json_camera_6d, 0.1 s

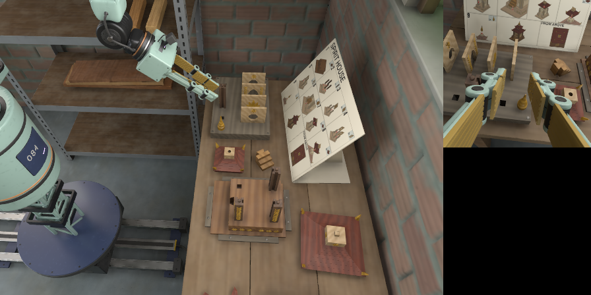R -38 -191 1061, 76 42 49, -7 81 -58, 38. Camera 941, -2 -59 -81
{"arm": {"position": [-0.038, -0.191, 1.061], "rotation": [0.641, -0.414, -0.646, -0.066, 0.809, -0.584], "gripper": 0.038}}

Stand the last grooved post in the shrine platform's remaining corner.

{"arm": {"position": [-0.043, -0.231, 1.092], "rotation": [0.643, -0.414, -0.644, -0.060, 0.812, -0.581], "gripper": 0.038}}
